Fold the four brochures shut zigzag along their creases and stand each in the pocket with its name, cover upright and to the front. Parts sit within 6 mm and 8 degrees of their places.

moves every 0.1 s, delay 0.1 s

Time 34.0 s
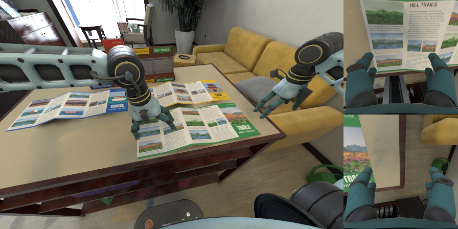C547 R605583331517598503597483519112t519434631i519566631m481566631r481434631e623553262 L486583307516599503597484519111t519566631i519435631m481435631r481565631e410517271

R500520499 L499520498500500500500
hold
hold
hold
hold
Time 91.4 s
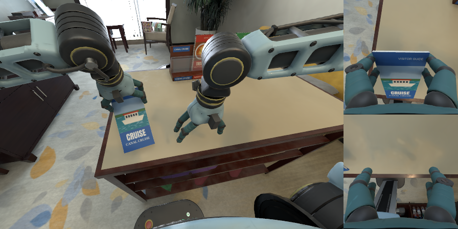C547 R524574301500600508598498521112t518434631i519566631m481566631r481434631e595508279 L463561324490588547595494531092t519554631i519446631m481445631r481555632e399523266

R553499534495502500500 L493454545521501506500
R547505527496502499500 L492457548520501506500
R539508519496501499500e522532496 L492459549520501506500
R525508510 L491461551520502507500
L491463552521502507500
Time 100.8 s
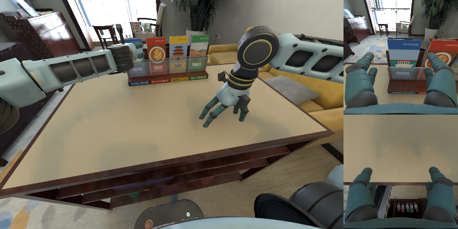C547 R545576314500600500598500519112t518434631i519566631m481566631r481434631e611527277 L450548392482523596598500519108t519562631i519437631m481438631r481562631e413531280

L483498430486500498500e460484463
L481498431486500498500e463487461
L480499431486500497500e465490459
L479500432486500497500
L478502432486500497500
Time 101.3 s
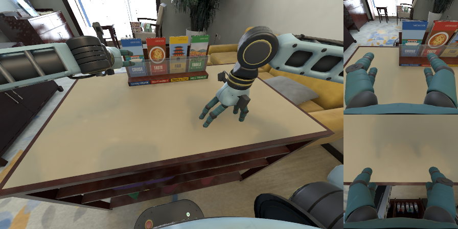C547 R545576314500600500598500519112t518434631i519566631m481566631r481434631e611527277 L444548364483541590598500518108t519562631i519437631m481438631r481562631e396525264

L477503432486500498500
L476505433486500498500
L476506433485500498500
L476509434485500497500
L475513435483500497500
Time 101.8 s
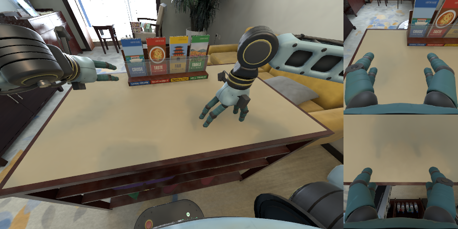C547 R545576314500600500598500519112t518434631i519566631m481566631r481434631e611527278 L434549337485557581598500518108t519562631i519437631m481438631r481562631e383528246

L476520439481500497500
L477526444479500496500
L483528458481500496500
L489527473483500497500e496509486
L495519487
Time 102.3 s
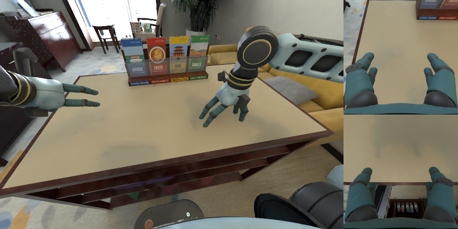C547 R545576314500600500598500519112t518434631i519566631m481566631r481434631e611527278 L425558313489576564598500517108t519562631i519437631m481438631r481562631e375537230

hold
L500503498
L500501498499499500500
hold
L500500499
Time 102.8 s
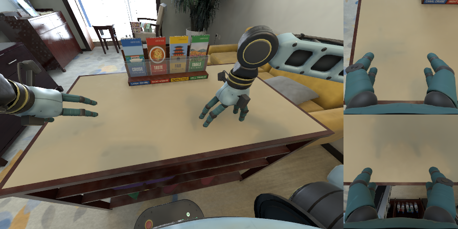C547 R545575314500600500598500519112t518434631i519566631m481566631r481434631e611527278 L424563310490582557598500517108t519562631i519437631m481438631r481562631e375537228

hold
hold
hold
L502500500
hold
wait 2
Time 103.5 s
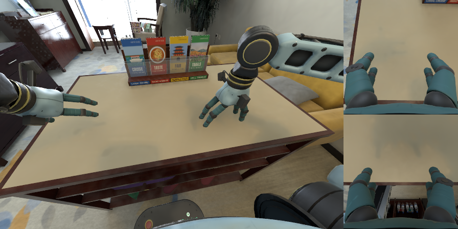C547 R545575314500600500598500519112t518434631i519566631m481566631r481434631e611527278 L424563310489582556598500518108t519562631i519437631m481438631r481562631e375537229

hold
hold
hold
hold
hold
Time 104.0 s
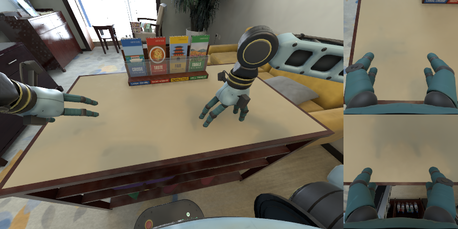C547 R545575314500600500598500519112t518434631i519566631m481566631r481434631e611527278 L424563310490582556598500518108t519562631i519437631m481438631r481562631e375537229

hold
hold
hold
hold
hold
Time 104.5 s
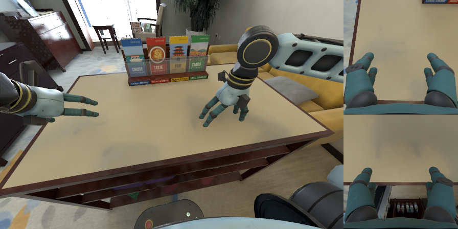C547 R545575314500600500598500519112t518434631i519566631m481566631r481434631e611527278 L424563310490582556598500518108t519562631i519437631m481438631r481562631e375537229

done
